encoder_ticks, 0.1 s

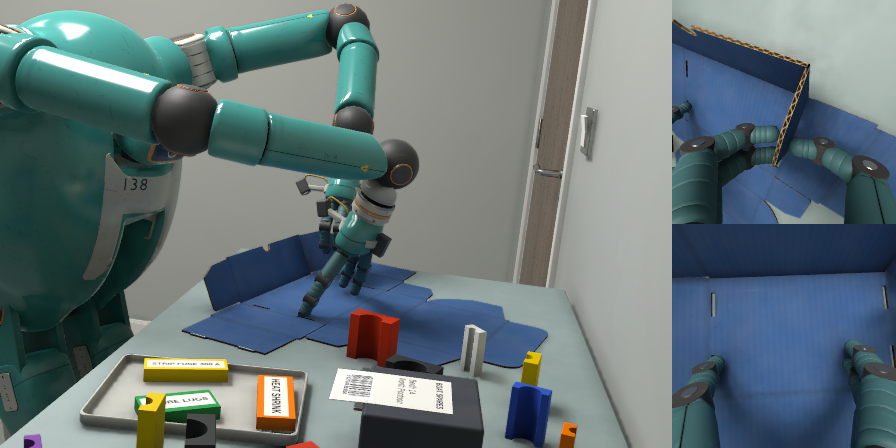R joints 93 17 -76 44 104 -96 -44, 494 0 18, -37 4 -93, 2 100 4, 126, tips 0 -75 145, 12 74 147, -12 74 147. L joints 113 65 -118 116 103 -33 -14, 431 134 41, 10 -35 -93, -24 90 -37, 10, tips 0 14 127, 12 -12 128, -12 -13 128. Torso joints 474. Base. Camera 1015 -1120 393, -41 89 -21, 89 44 9
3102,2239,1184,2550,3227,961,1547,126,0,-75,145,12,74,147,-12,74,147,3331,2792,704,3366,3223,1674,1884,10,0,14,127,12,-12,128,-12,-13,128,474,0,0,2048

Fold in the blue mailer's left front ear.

3101,2225,1172,2526,3218,955,1547,116,0,-70,147,12,74,147,-12,50,153,3295,2770,759,3339,3281,1649,1746,24,0,23,132,12,-18,130,-12,-18,130,473,0,0,2048
